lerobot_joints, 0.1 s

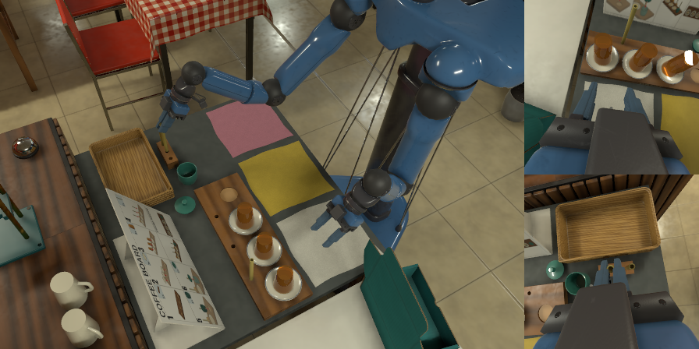R joints 8 35 92 6 -92 -8, 722 -282 962, 59 2 -81, 3 -100 0, 11. L joints 21 -2 145 14 -102 -13, 460 304 952, 67 0 -74, 0 -100 0, 51. Torso joints 588. Base. Camera 949 785 2130, -30 -51 -81, -88 47 3
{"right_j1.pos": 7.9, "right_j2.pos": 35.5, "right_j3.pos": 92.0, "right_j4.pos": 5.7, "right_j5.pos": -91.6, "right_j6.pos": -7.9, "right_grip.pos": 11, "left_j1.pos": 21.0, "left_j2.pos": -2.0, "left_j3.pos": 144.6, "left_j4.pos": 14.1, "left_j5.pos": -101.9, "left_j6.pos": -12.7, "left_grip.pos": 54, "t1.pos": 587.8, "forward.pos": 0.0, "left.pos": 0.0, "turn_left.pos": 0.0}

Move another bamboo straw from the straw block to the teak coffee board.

{"right_j1.pos": 7.9, "right_j2.pos": 35.9, "right_j3.pos": 92.6, "right_j4.pos": 5.7, "right_j5.pos": -92.7, "right_j6.pos": -7.8, "right_grip.pos": 8, "left_j1.pos": 21.0, "left_j2.pos": -2.0, "left_j3.pos": 144.6, "left_j4.pos": 14.1, "left_j5.pos": -102.0, "left_j6.pos": -12.6, "left_grip.pos": 54, "t1.pos": 587.8, "forward.pos": -0.1, "left.pos": 0.0, "turn_left.pos": 0.0}
